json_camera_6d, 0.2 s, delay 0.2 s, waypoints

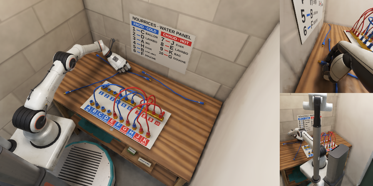R -112 -216 1547, 34 33 88, 71 53 -47, 9, tips 24 44 155, 25 89 156, 9 61 105, -14 58 94, -30 55 85. Base. Camera 1124, 0 -59 -80
{"arm": {"position": [-0.112, -0.216, 1.547], "rotation": [0.623, -0.781, 0.054, 0.707, 0.531, -0.467], "gripper": 0.009, "thumb": [0.024, 0.044, 0.155], "index": [0.025, 0.089, 0.156], "middle": [0.009, 0.061, 0.105], "ring": [-0.014, 0.058, 0.094], "little": [-0.030, 0.055, 0.085]}, "base": [0.000, 0.000, 0.000]}

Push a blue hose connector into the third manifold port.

{"arm": {"position": [-0.111, -0.217, 1.548], "rotation": [0.625, -0.779, 0.054, 0.705, 0.534, -0.467], "gripper": 0.003, "thumb": [0.024, 0.049, 0.155], "index": [0.025, 0.084, 0.156], "middle": [0.009, 0.062, 0.105], "ring": [-0.014, 0.058, 0.093], "little": [-0.030, 0.055, 0.085]}, "base": [0.000, -0.001, 0.000]}
